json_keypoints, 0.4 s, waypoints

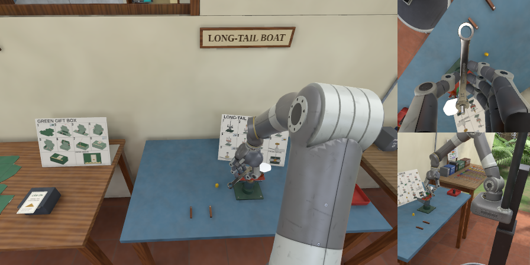R 586 -72 231, 5 5 -100, 76 65 7, 12, tips 0 -19 176, 30 15 177, 0 16 178, -30 16 178. Base. Camera 25 154 928, 78 -2 -63, -3 -100 0
{"arm": {"points": [579.4, -78.0, 350.8, 573.6, -82.4, 230.0, 597.6, -61.9, 232.3], "thumb": [0.0, -19.2, 175.7], "index": [30.3, 15.4, 177.4], "middle": [0.0, 15.7, 177.5], "ring": [-30.3, 15.9, 178.0]}, "base": [0.0, 0.0, 0.000]}

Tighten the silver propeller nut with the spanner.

{"arm": {"points": [593.0, -65.9, 351.4, 592.2, -66.6, 231.0, 609.1, -56.0, 232.5], "thumb": [0.0, 5.5, 164.4], "index": [30.3, 3.8, 172.3], "middle": [0.0, 2.6, 172.2], "ring": [-30.3, 1.0, 172.0]}, "base": [0.1, 0.0, 0.001]}
